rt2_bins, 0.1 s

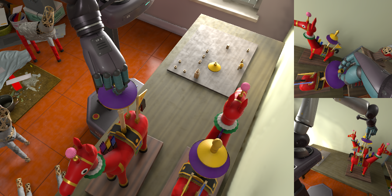R 447 -388 1217, 4 -4 -100, 96 -29 5, 9, tips 15 32 124, 24 57 125, 6 56 126, -10 42 60, -21 40 55. Base. Camera 734 -622 1672, -37 45 -81, 77 63 0

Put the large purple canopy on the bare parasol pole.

0 128 128 126 128 128 128 255 128 128 128 128 128 128 128 128 128 128 128 128 128 128 128 128 128 128
